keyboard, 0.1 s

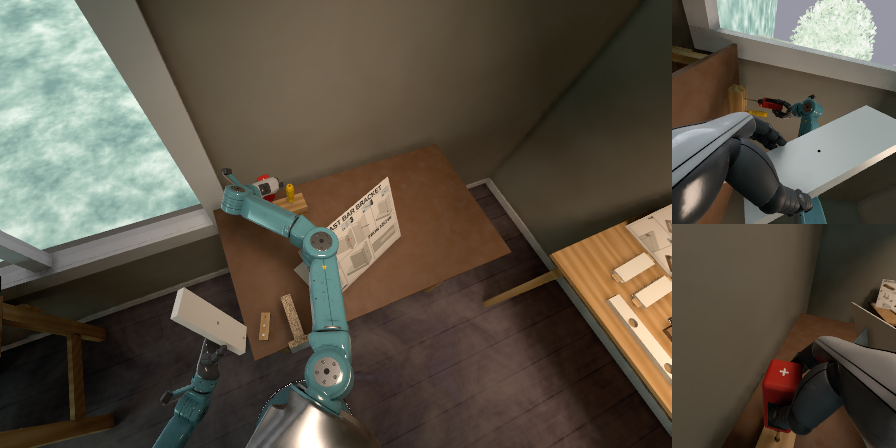R -180 914 606, -23 82 53, 93 2 37, 35, tips 8 23 123, 17 72 126, 5 74 126. L -228 865 108, 56 -73 39, 14 -38 -92, 69, tips 15 -7 125, 21 -90 125, 4 -91 125. Base. Camera 1910, 7 89 45, 100 -7 0

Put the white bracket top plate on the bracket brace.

R> d1 f12 s1 x15 L> x15
